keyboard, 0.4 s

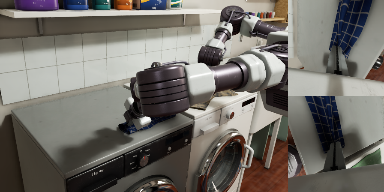R 120 463 1025, -61 77 17, -55 -57 62, 2. L -44 464 885, -29 73 62, 49 67 -56, 2. Camera 1345, 1 36 93, 100 -3 0

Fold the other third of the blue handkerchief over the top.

R> a4 r10 w6 z32 L> a5 r10 w3 z33
